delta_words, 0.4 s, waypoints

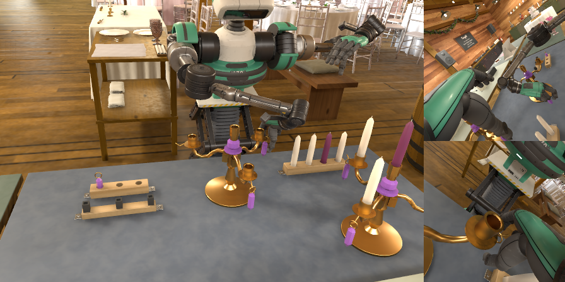R 217 594 1059, -10 99 11, -31 -13 94, 44, tips 15 17 124, 24 76 125, 6 77 125, -10 41 66, -22 40 59. L 431 323 1129, -37 87 -34, 63 50 59, 96, tips 15 12 123, 21 -106 124, 4 -106 125, -13 -107 122, -28 -104 102. Base. Camera 716, 2 49 87, 100 -4 0

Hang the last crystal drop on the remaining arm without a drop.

R right 24 up 10 away 21 open 1t500500500i500500500m500500500r500500500l501499501 L right 0 B500500500
